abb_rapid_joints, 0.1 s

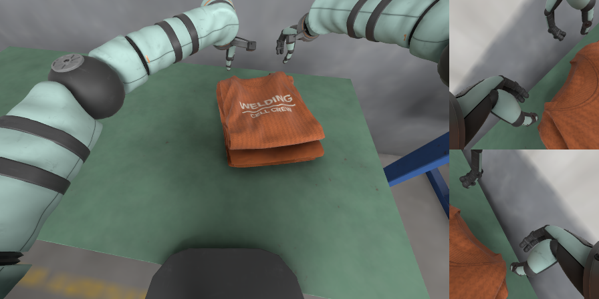R joints 112 46 -112 52 124 -37 22, 771 -197 146, 13 3 -99, 96 25 13, 34, tips 12 16 104, 17 63 105, 4 62 105. L joints 103 21 -71 48 76 -69 68, 735 -17 144, 13 -2 -99, -98 13 -13, 33, tips 12 -16 105, 18 -62 105, 4 -62 106. Torso joints 171. Base. Head 0 45. Camera 189 -1 471, 53 0 -85, 0 -100 0
T_ROB_R: MoveAbsJ [112.5,45.5,-112.0,51.7,123.7,-36.9,21.8], vmax, fine, tool0;
T_ROB_R: g_MoveTo 33.5;
T_ROB_R: Set_thumb [12.3,16.3,104.3];
T_ROB_R: Set_index [17.5,62.5,105.2];
T_ROB_R: Set_middle [3.5,62.3,105.4];
T_ROB_L: MoveAbsJ [102.8,21.4,-71.4,48.3,76.4,-69.3,68.0], vmax, fine, tool0;
T_ROB_L: g_MoveTo 33.3;
T_ROB_L: Set_thumb [12.2,-16.3,104.7];
T_ROB_L: Set_index [17.9,-62.3,105.4];
T_ROB_L: Set_middle [3.7,-62.2,105.7];
Set_torso [170.7];
Set_base [0.0,0.0,0.0];
Set_head [0.0,45.0];

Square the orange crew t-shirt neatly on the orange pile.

T_ROB_R: MoveAbsJ [117.4,50.1,-116.8,62.2,118.9,-34.8,30.2], vmax, fine, tool0;
T_ROB_R: g_MoveTo 35.2;
T_ROB_R: Set_thumb [12.4,15.9,104.3];
T_ROB_R: Set_index [17.4,63.2,105.1];
T_ROB_R: Set_middle [3.6,62.5,105.3];
T_ROB_L: MoveAbsJ [103.3,24.8,-71.6,57.5,77.1,-76.0,77.3], vmax, fine, tool0;
T_ROB_L: g_MoveTo 35.4;
T_ROB_L: Set_thumb [12.3,-16.0,104.7];
T_ROB_L: Set_index [17.9,-62.7,105.4];
T_ROB_L: Set_middle [3.7,-63.8,105.7];
Set_head [0.1,44.9];
